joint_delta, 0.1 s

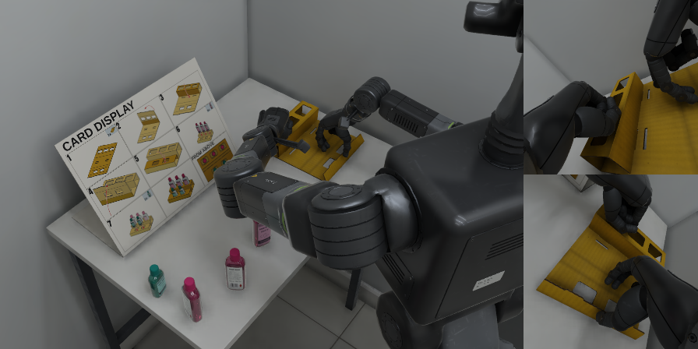R joints 40 11 -37 67 32 -66 -2, 555 -90 24, -12 -8 -99, 85 50 -14, 46, tips 14 13 125, 24 74 126, 6 74 126, -9 40 66, -21 39 60. L joints 58 12 -87 42 7 4 64, 657 16 36, 38 -31 -87, -71 51 -49, 0, tips 34 -68 97, 21 -43 63, 6 -40 64, -10 -37 58, -22 -37 55. Torso joints 380. Base. Camera -409 528 1074, 65 -27 -71, -39 -92 0

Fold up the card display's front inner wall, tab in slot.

R491499505497500537493505t501500500i500502500m500502500r500500500l500500500 L475478529458480514470500t499515512i500500500m500500500r500501501l500500499 B500500500
